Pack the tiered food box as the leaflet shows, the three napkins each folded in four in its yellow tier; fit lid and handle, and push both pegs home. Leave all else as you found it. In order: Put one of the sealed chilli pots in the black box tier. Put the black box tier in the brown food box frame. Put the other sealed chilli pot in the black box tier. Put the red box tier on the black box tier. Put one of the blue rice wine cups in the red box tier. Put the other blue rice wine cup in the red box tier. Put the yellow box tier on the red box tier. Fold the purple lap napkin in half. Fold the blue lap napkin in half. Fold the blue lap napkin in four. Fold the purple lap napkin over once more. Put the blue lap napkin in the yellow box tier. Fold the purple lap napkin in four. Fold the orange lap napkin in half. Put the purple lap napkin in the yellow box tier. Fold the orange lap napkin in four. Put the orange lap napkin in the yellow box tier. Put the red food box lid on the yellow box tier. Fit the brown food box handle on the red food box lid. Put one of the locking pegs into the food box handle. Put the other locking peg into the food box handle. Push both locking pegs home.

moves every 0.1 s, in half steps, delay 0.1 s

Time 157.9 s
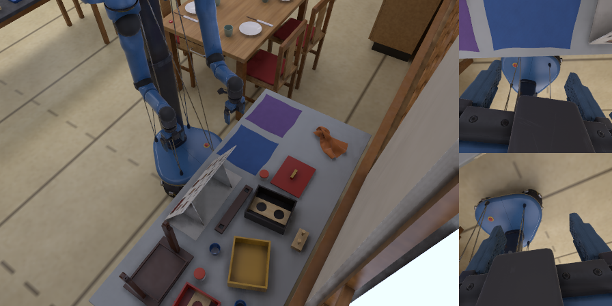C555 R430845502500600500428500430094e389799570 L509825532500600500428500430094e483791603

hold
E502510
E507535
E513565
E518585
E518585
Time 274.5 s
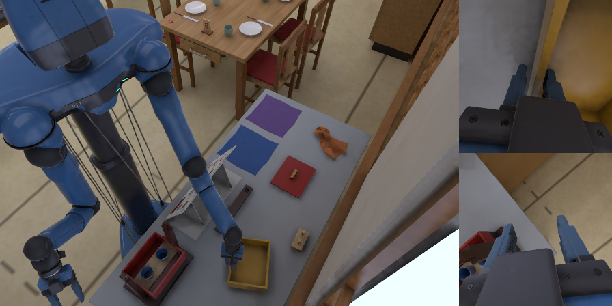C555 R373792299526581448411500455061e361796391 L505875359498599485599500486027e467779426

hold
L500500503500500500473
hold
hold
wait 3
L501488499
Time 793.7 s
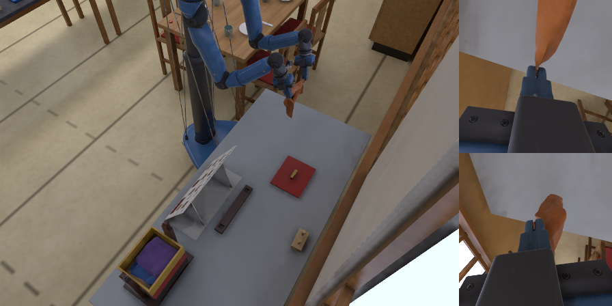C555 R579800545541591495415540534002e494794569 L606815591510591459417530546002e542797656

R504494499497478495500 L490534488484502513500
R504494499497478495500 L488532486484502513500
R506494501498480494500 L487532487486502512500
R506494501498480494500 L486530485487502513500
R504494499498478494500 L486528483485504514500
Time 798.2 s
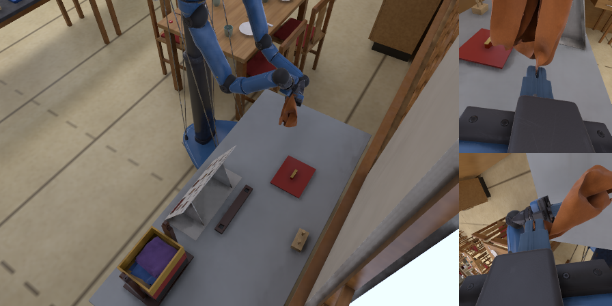C555 R586792545546579541449561440002e501788556 L581841552455524414411500546002e551793648

hold
hold
hold
hold
hold
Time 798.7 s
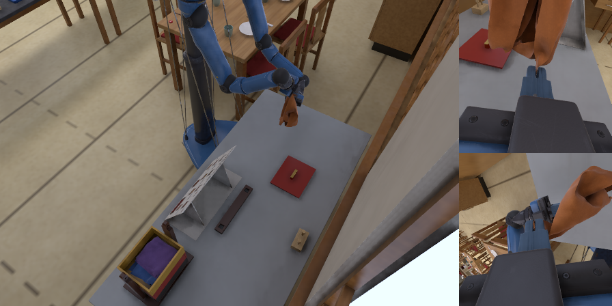C555 R586792545546579541449561440002e501788556 L581841552455524414411500546002e551793648

hold
L500500500500500500507
hold
hold
hold
L500498500500500500511
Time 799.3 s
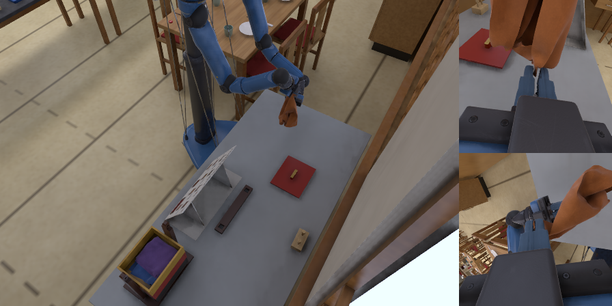C555 R586792545546579541449561440002e501788556 L581842552455524414411500546009e551793648

hold
hold
hold
L498500501500500500510
hold
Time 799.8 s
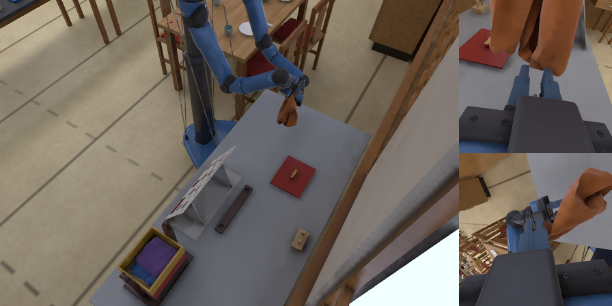C555 R586792545546579541449561440002e501788556 L581841552455524414411500546027e551793648

hold
hold
hold
hold
hold
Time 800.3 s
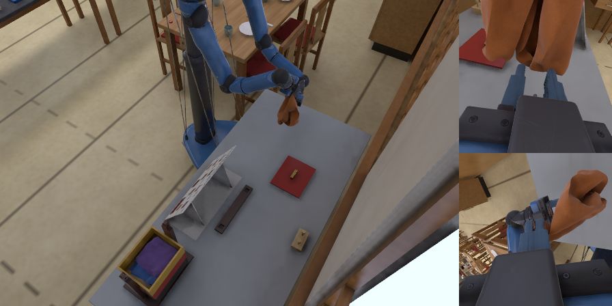C555 R586792545546579541449561440002e501788556 L581841553455524414411500546030e551793648

hold
hold
hold
hold
hold
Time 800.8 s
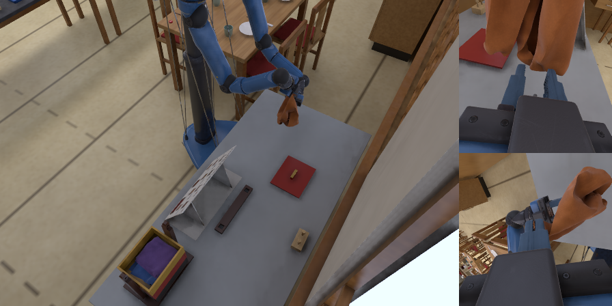C555 R586792545546579541449561440002e501788556 L581841553455524414411500546030e551793648

hold
hold
hold
hold
hold
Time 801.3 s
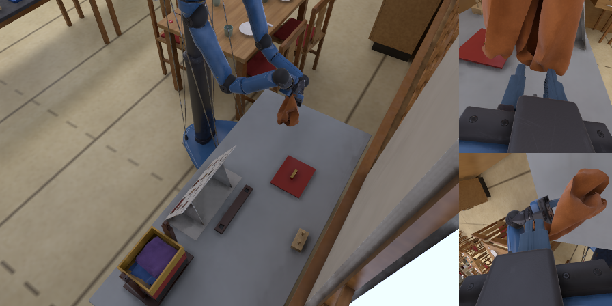C555 R586792545546579541449561440002e501788556 L581841553455524414411500546030e551793648

hold
hold
L505498504502498499506
L509496511504496499515
L513494513506496498500
L518494510505496497521
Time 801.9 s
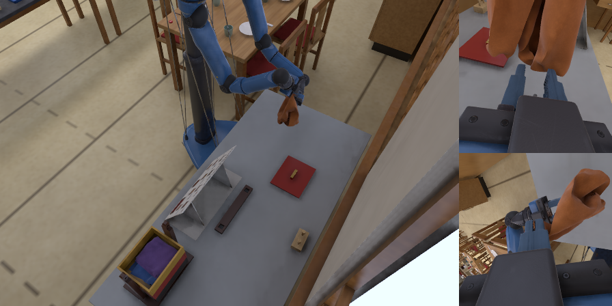C555 R586792545546579541449561440002e501788556 L582841554457526414411500545030e550794649

L524492501503496498500
L526492492502498499506
L529490486
L528490484500500500504
L528490484
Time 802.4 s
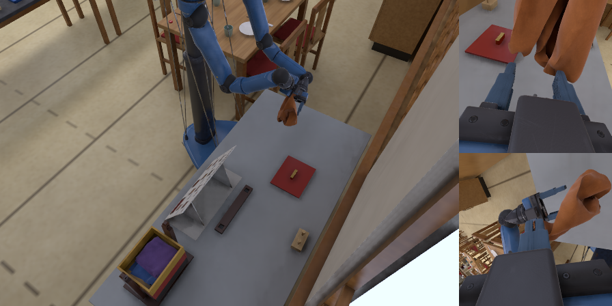C555 R586792545546579541449561440002e501788556 L589839553459529413410500543056e553792648

L523492485
L514494481
L504498476
L497500478
L492502481502500499503
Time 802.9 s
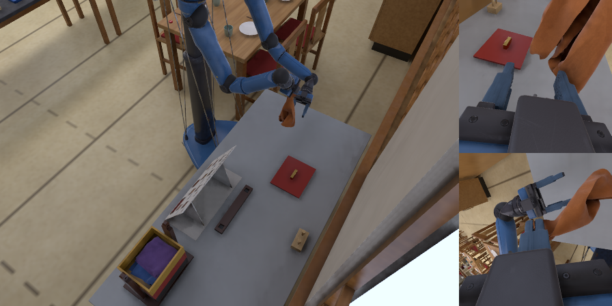C555 R586792545546579541449561440002e501788556 L594837548459529413410500543060e559789642

L492502481
L492500484500500500500
L495500489
L496500491
hold
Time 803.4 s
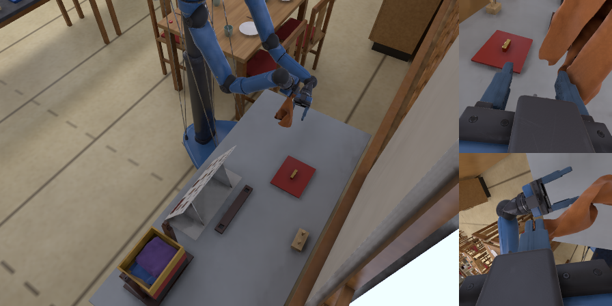C555 R586792545546579541449561440002e501788556 L592838543459529414410500543063e560788640

hold
hold
hold
hold
hold
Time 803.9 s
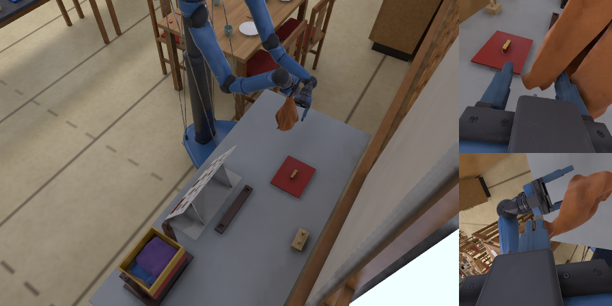C555 R586792545546579541449561440002e501788556 L592838542459529414410500543063e560787639

hold
hold
hold
hold
hold
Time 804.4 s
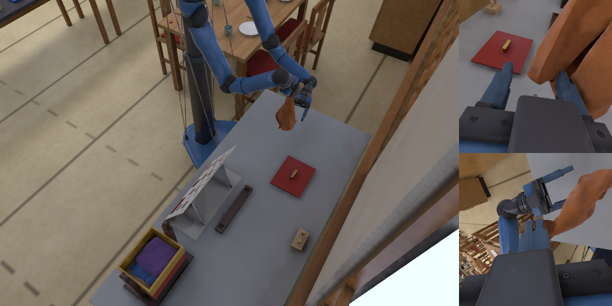C555 R586792545546579541449561440002e501788556 L592838542459529414410500543063e560787639

hold
hold
hold
hold
hold
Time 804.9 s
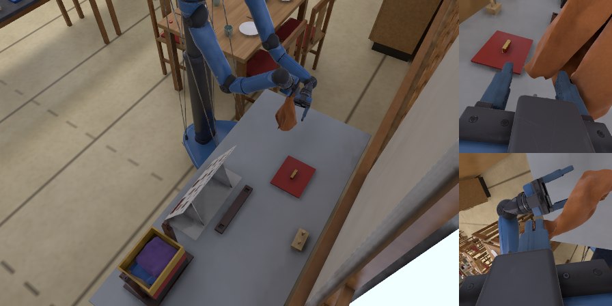C555 R586792545546579541449561440002e501788556 L592838542459529414410500543063e560787639

hold
hold
hold
hold
hold
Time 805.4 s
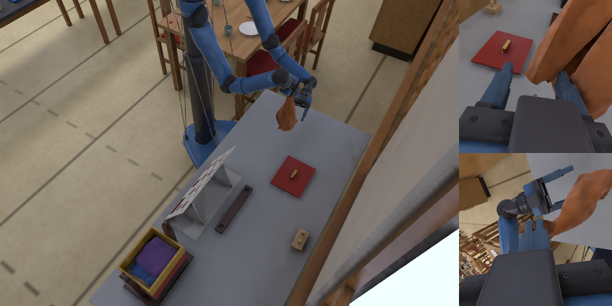C555 R586792545546579541449561440002e501788556 L592838542459529414410500543063e560787639

hold
hold
hold
hold
hold
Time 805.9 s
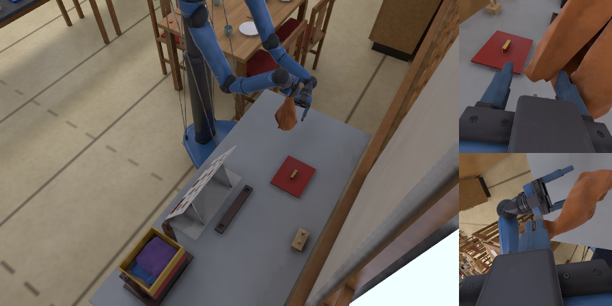C555 R586792545546579541449561440002e501788556 L592838542459529414410500543063e560787639

hold
hold
hold
hold
hold
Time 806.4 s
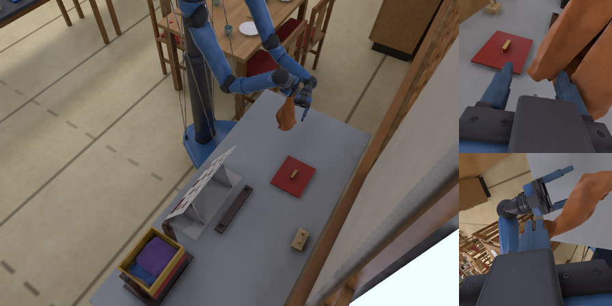C555 R586792545546579541449561440002e501788556 L592838542459529414410500543063e560787639

hold
hold
hold
hold
hold
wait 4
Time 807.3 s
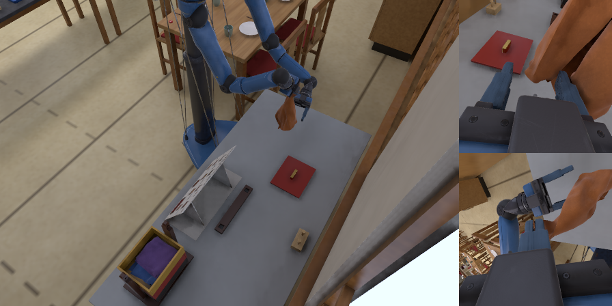C555 R586792545546579541449561440002e501788556 L592838542459529414410500543063e560787639

hold
hold
hold
hold
hold
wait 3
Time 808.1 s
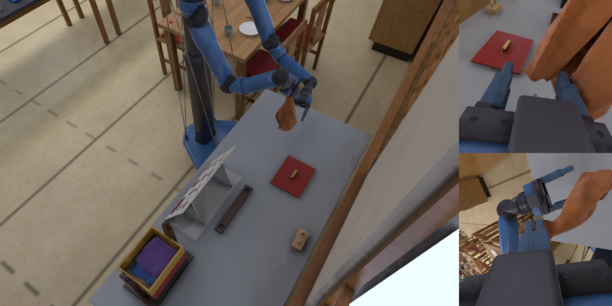C555 R586792545546579541449561440002e501788556 L592838542459529414410500543063e560787639

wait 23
L499500498
L497500495500500500497
L496500493
L496500493
L496500491
L495500489500500500491
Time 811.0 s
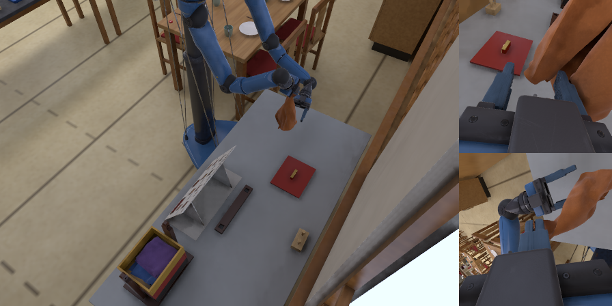C555 R586792545546579541449561440002e501788556 L591838540459529414410500543060e560787638

L496500493
L496500501500500500491
L495500503
L497498502500500500492
L497498502
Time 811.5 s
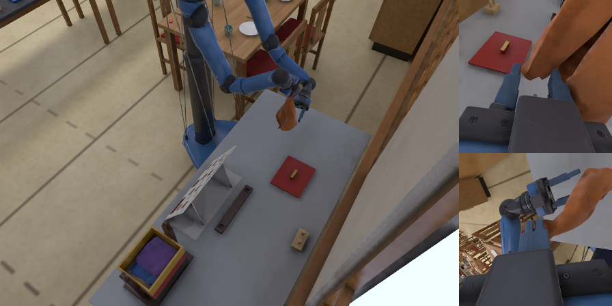C555 R586792545546579541449561440002e501788556 L590838540459529414410500543035e559787638

L496500501
hold
L498500501
L499500503500500500496
hold
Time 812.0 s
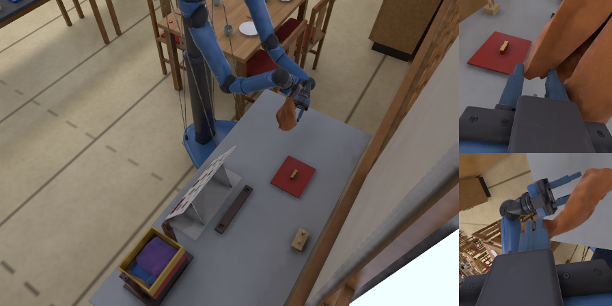C555 R586792545546579541449561440002e501788556 L589838540459529414410500543030e559788638

hold
hold
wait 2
L502496506
L505494516
L509492525
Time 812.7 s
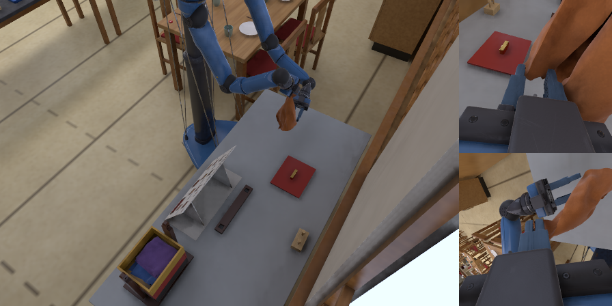C555 R586792545546579541449561440002e501788556 L590838541459529414410500543030e558788640

L513488530
L516488535
L515488538
L516488535
L514488532
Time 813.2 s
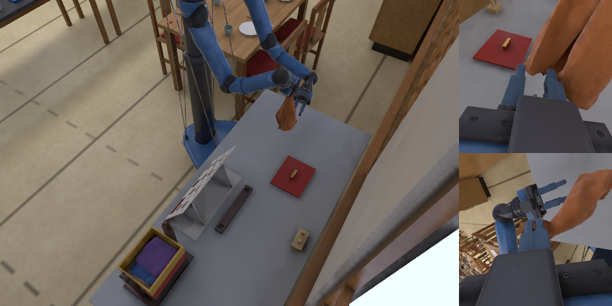C555 R586792545546579541449561440002e501788556 L593835549459529414410500543030e557790644

L511490524
L509494518
L504496509
hold
hold
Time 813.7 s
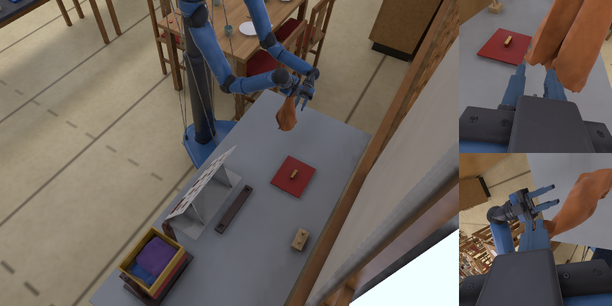C555 R586792545546579541449561440002e501788556 L596833555459529414410500543030e557791647

hold
hold
hold
hold
hold
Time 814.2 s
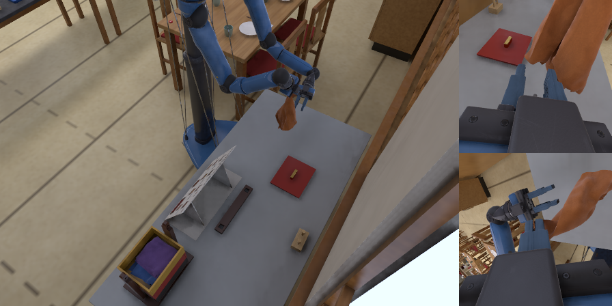C555 R586792545546579541449561440002e501788556 L596833555459529414410500543030e557791647

hold
hold
hold
hold
hold
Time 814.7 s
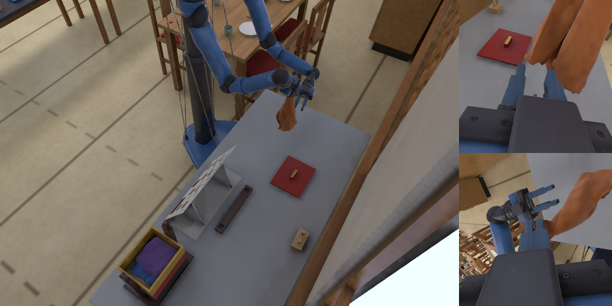C555 R586792545546579541449561440002e501788556 L596833555459529414410500543030e557791647

hold
R498506501 L499504506506500501500
R497514499 L498508511510500501500
R496520498 L497510514514498500500
R494526499 L495512518520498501503
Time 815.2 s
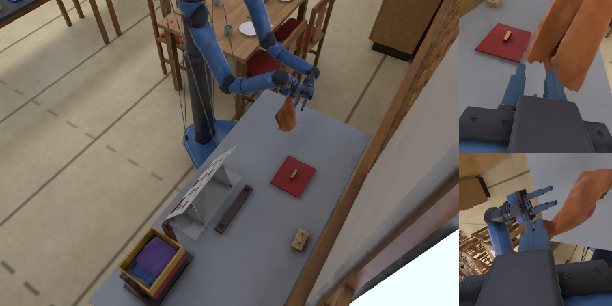C555 R586795545546579541449561440002e500789557 L596835557459535416409497542030e555792648

R493530497 L494514520524498501500
R493532497 L495516522525498502500
R493534497 L494516523527498501500
R491534497 L494516523527498501500
R489532495 L495516522525498502500
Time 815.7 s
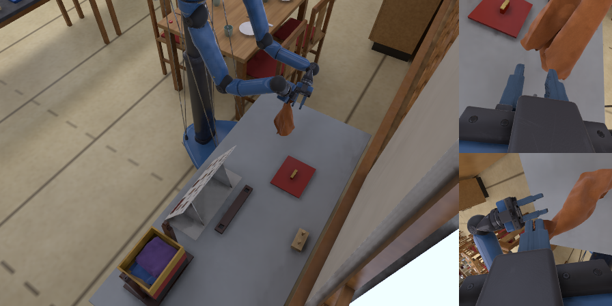C555 R584803544546579541449561440002e496791558 L595839563461553425409487539033e552793650

R488532493498500501500 L494516520525498502500
R488530489497500502500 L493514519525494502503
R485530488497500502500 L494514516525490502500
R481528486497500502500 L494512513524488501500
R480526484495500503500 L495510511522486500505
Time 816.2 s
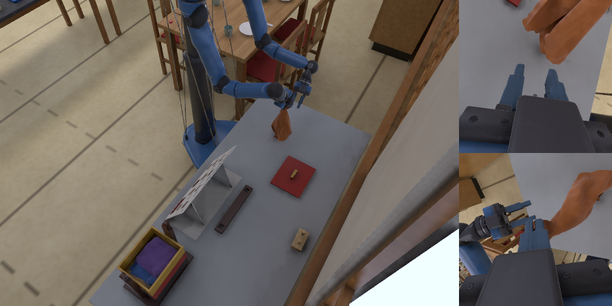C555 R580812541545580539448559439002e492793560 L594843568464569437407477528034e550794650

R481524482496500505500 L494510506520484501500
R481524482496500505500 L494510506521484503500
R480524480496502505500 L496510505521484503500
R478524481495502503500 L495508503520482501503
R478522481495500503500 L495508503517482501500
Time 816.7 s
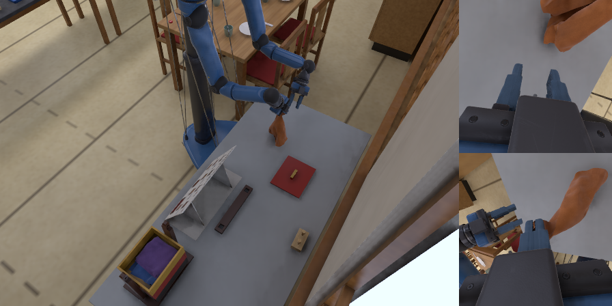C555 R574820536542584536445555437002e488794561 L592846570473581448404471506041e546795651

R478520481495500503500 L493508504517482501500
R478520481496500505500 L493508504517480501500
R478520481 L495508503517480501503
R479520478497500502500 L497506502520480501500
R479520478 L497506502520480501500
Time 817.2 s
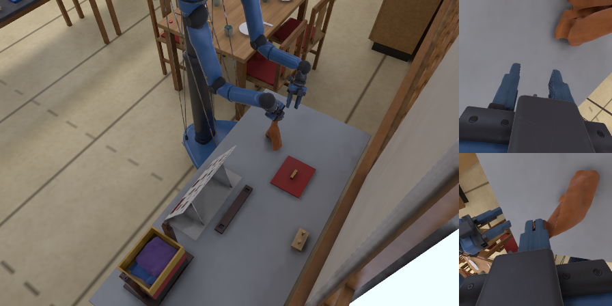C555 R568825530539586533443551435002e486795561 L591848571481589459406472483044e544795650

R477518479498500501500 L494506502517480501500
R477516479 L492506503517480501503
R477516479 L493506504517482501500
R477516479 L495506503517482501500
R477516479 L493506504517480501500
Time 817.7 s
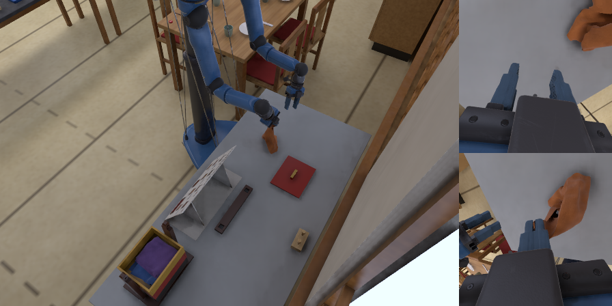C555 R561830524539586533443550435002e483795560 L589850571487595471411476461047e543795648

R477516479 L493506504517480501500
R478514481 L495506503517482501500
R482512483 L497504502516484502503
R486510485 L496502501511488502500
R489506490 L497502502507492500500
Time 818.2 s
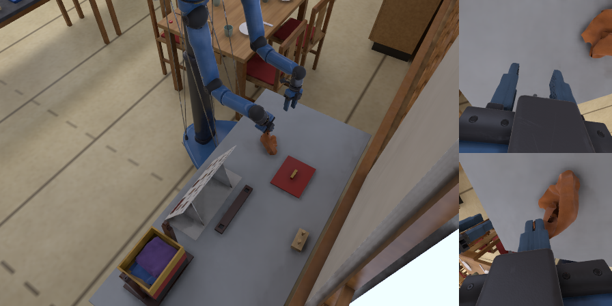C555 R556834520539586533443550435002e481796560 L588852572490598483419482445047e544794645

R495502496 L498502501504496499500
R497500499 L498500501
hold
hold
hold
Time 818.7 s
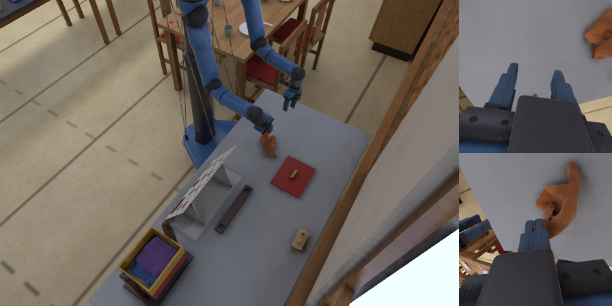C555 R555835519539586532443550435002e481796560 L588852572490598485420484442050e544794644

hold
hold
hold
hold
hold
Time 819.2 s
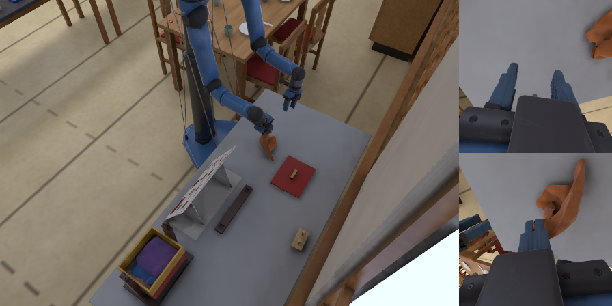C555 R555835519539586532443550435002e481796560 L588852572490598485420484442050e544794644

hold
R500500500
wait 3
R500498500
Re502506499 L500498500e500506500
R500498500e502514499 Le500516500
Re503522498 Le500524500
Re504528495 L500498500e502530499
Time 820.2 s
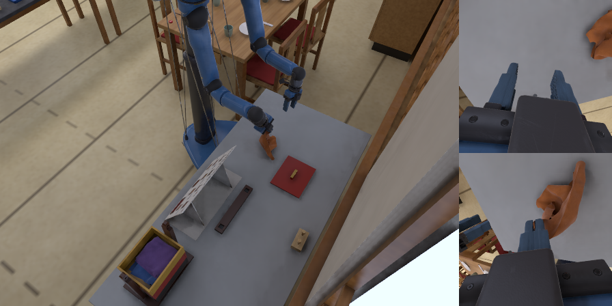C555 R555834519539586532443550435002e481797560 L588852572491598485420484442050e544796644

Re506532494 Le502534499
Re506534494 Le502536496
Re506534494 Le502534496
Re507530493 L500500500e502532496
Re506526494 Le502528496
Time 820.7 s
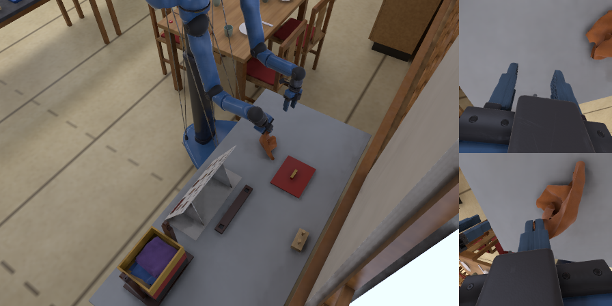C555 R555834519539586532443550435002e483808558 L588852572491598485420484442050e544806643

R500500500e506522494 Le502522496
Re502514496
hold
hold
hold
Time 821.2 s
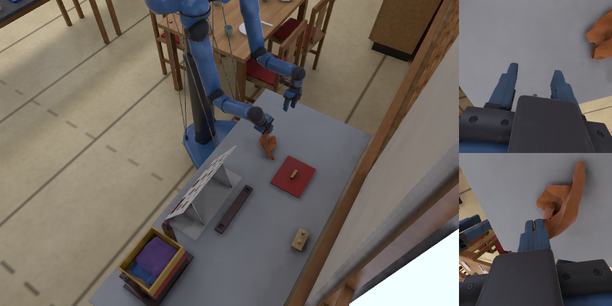C555 R555834519539586532443550435002e483811557 L588852572490598485420484442050e545810643

hold
R497502499 L496504493502496499500
R498504497 L491508487502492499500
R497506495 L487510480504488499500
R496508493 L486512475504484499500
R494508494 L483514470504484499500
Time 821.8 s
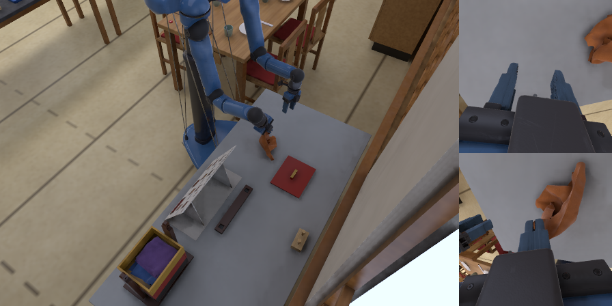C555 R555835518539586532443550435002e483811557 L586853570492599487423485437050e544809641

R494508494 L481516467506482498497
R493508493 L481516467506480498497
R495508492 L481516467505482497500
R496510493 L481516467505482497500
R494510494 L481516467506482498500
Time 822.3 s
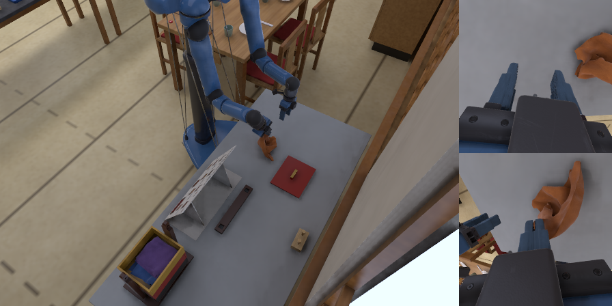C555 R553838516539586532443550435002e482811556 L580858560496600492437491423047e544807634

R493508493 L481516467504482499500
R495508492 L479516468504480499500
R495508492 L481516467505480497500
R496508493 L481518467505482497500
R496508493 L482520469504484499500
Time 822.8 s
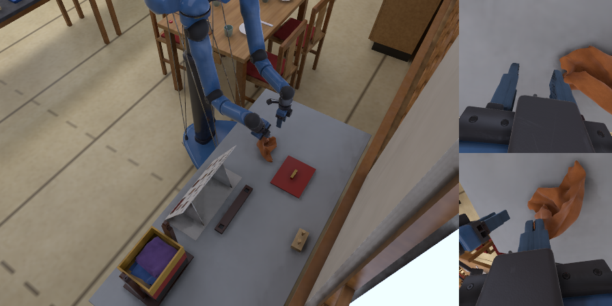C555 R552840514539586532443550435002e482811556 L575863552498600496450496413047e543804627

R493508493 L482520469502486499500
R493508493 L483524470500486500500
R494508494 L486526471500488500500
R496508493 L487528473500488500500
R495510492 L486528475498490501500
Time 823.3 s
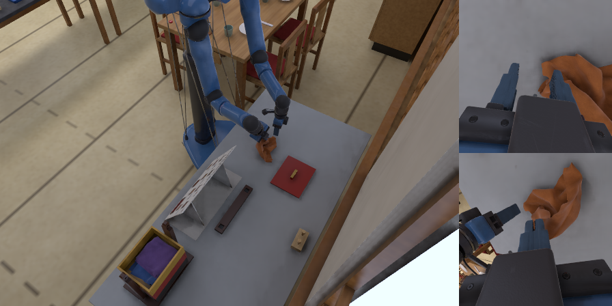C555 R550843512539586532443550435002e481811556 L570869543499600499463498407047e543798618

R493510493 L491528482498494501500
R494508494 L496528491499496498500
R496508493 L498524497
R496508493 L499518498498500501500
R494508494 L500516500
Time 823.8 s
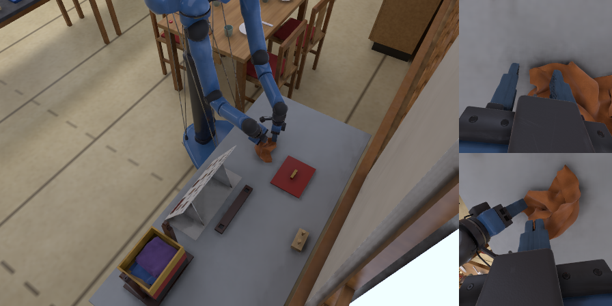C555 R548846510539586532443550435002e481811555 L568878539500600498469498405047e544794612

R494506494 L501516502
R497506495 L500512500
R498504497 L500508500
hold
hold
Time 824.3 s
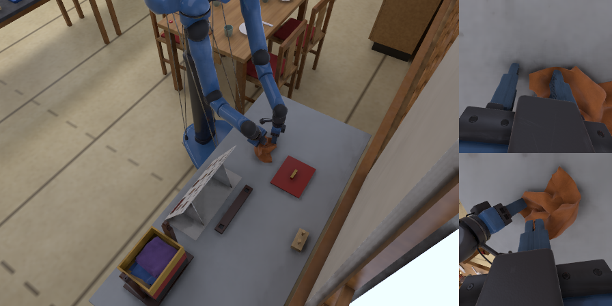C555 R547847508539586532443550435002e481811555 L568881539499600498469498405047e545792610

hold
hold
hold
L500504500
L500506500
L500506500
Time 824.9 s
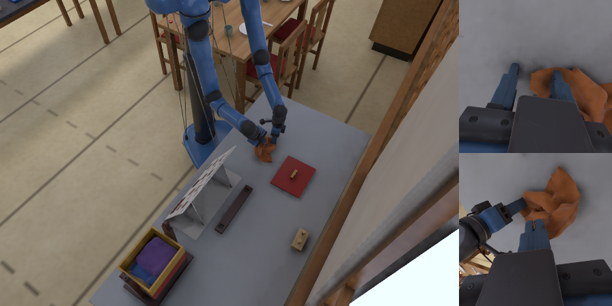C555 R547847509539586532443550435002e481811555 L568882539499600498469497405047e545792610

hold
L499508503
hold
L499506503
L499506503500500500495
L498506501
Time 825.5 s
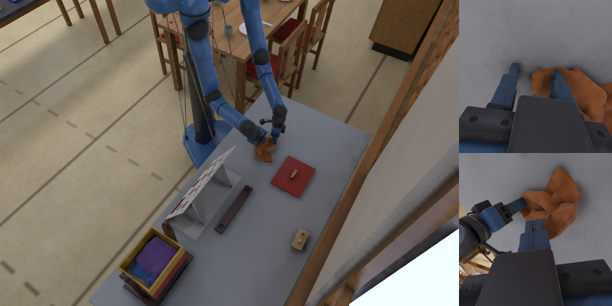C555 R547847509539586532443550435002e481811555 L568882539499600497469497405047e545792610

L497506499502500499491
L498506497
L497506495500500500487
L496506498
L496506498501500502496
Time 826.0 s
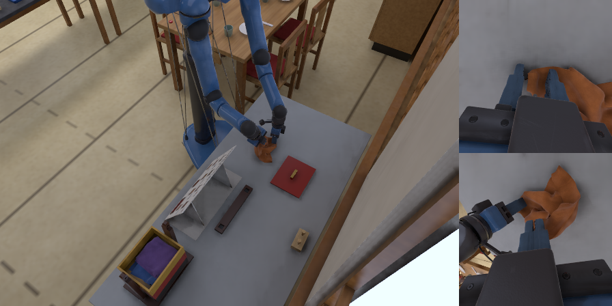C555 R547847509539586532443550435002e481811555 L568882538500600497469497405033e545791608

L496506498
L497506499503500501495
L496506498
L496506498500500500497
L496506498500500500500
